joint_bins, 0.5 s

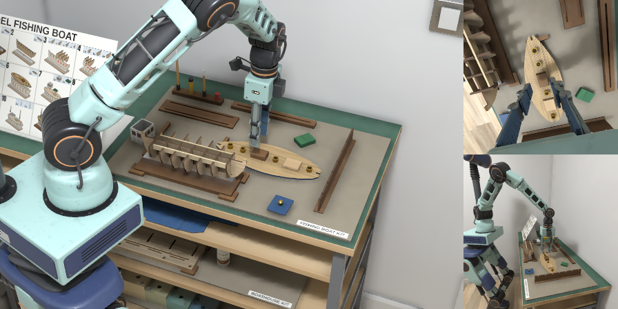R joints 36 44 37 100 -32 48 -92, 525 -73 895, -2 3 -100, 96 29 -1, 42. Torso joints 378. Camera -630 -931 2017, 60 49 -64, 64 -77 0

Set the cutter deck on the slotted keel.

124 137 122 125 123 121 130 78 128
